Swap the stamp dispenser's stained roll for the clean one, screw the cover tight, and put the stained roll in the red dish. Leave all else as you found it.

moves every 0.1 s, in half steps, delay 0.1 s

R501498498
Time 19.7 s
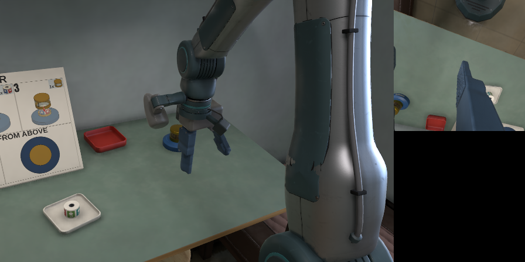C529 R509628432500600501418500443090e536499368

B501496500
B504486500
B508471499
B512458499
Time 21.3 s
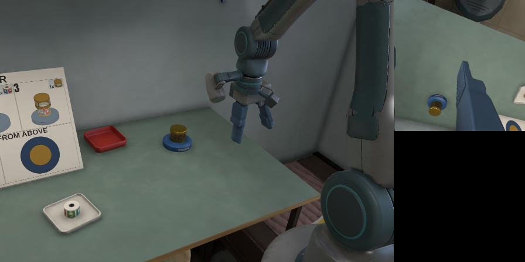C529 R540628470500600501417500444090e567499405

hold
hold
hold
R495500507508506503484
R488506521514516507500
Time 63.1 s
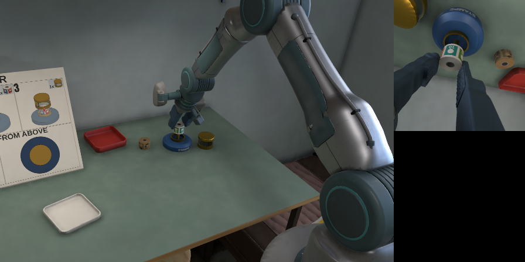C529 R496661538476585547411500455034e542539447

R501526498
R501526498
R502518496
R501504498
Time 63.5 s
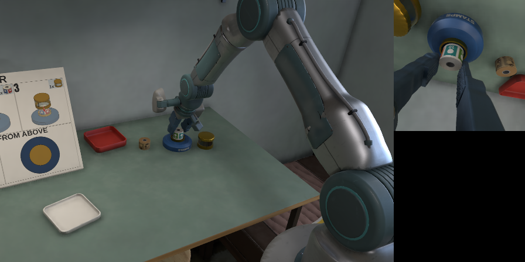C529 R496667539476585547411500455034e541543449

hold
hold
R501498498500500500518
hold
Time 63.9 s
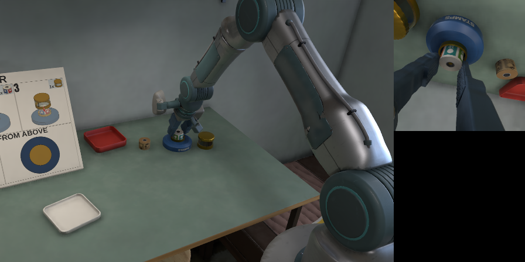C529 R496667539476585547411500455040e541543449

hold
hold
R499494497
R499490497
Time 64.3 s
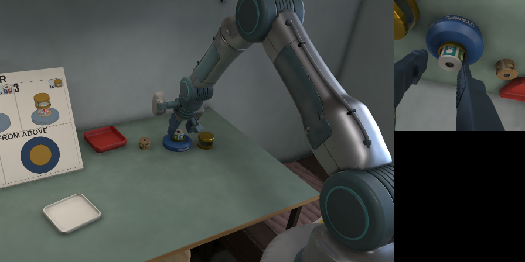C529 R496667539476585547411500455052e541543449

R500478496500498500500
R501466494499496497500
R511462492498486490522
R525470489495470476500
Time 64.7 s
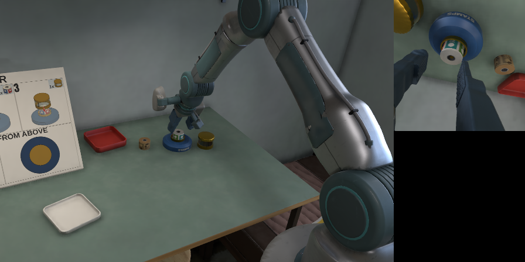C529 R497661538477586546413503451052e543539447

R542480488491454467500
R555492486488442461500
R564500485483436460500
R564504484480432463500
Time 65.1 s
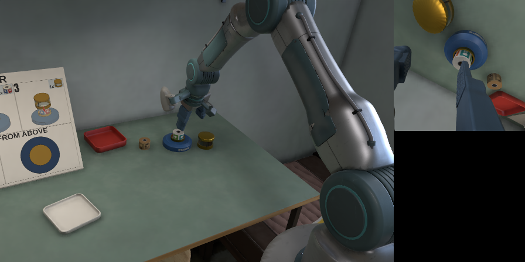C529 R507660535485594532440517422074e546538448

R565506484479430467500
R566508484476430471500
R566512484474428476500
R565516486472428480500
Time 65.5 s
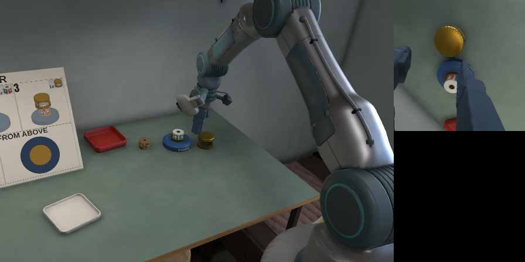C529 R520662533495599511488510401074e551542453

R552516489478444486500
R526508494488472493500
hold
R501496496500500498500
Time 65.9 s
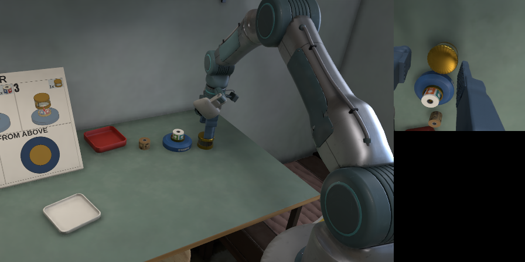C529 R527664531499600500514500401074e553547456

hold
hold
R498502498
R498506498
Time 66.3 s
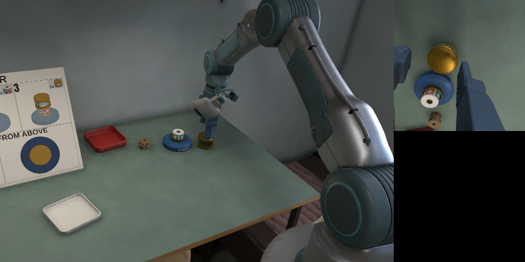C529 R527665532500600500514500401074e552547456

R498516498
R500526500
R500536500
R500538500500500500460
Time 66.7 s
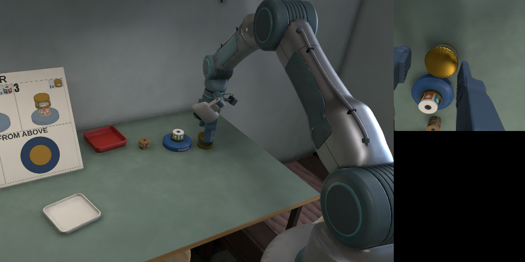C529 R527670532500600500514500401074e552551458

R498526502502500500460
R497510504502500500460
R500498502500500500460
R500498498500500500490
